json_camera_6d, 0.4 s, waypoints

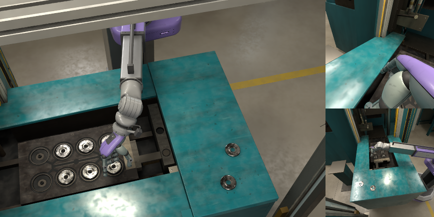R -161 211 1404, 21 85 49, -90 36 -23, 47, tips 15 2 122, 15 93 121, 6 36 86, -9 31 77, -18 32 69. Base. Camera 1475, 1 -57 -82
{"arm": {"position": [-0.161, 0.211, 1.404], "rotation": [0.370, 0.395, -0.841, -0.904, 0.360, -0.229], "gripper": 0.047, "thumb": [0.015, 0.002, 0.122], "index": [0.015, 0.093, 0.121], "middle": [0.006, 0.036, 0.086], "ring": [-0.009, 0.031, 0.077], "little": [-0.018, 0.032, 0.069]}, "base": [0.000, 0.000, 0.000]}

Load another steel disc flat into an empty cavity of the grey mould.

{"arm": {"position": [-0.012, 0.219, 1.400], "rotation": [0.542, 0.307, -0.782, -0.785, 0.518, -0.340], "gripper": 0.047, "thumb": [0.015, 0.002, 0.122], "index": [0.015, 0.093, 0.121], "middle": [0.006, 0.036, 0.086], "ring": [-0.009, 0.031, 0.078], "little": [-0.018, 0.032, 0.071]}, "base": [0.000, 0.000, 0.000]}
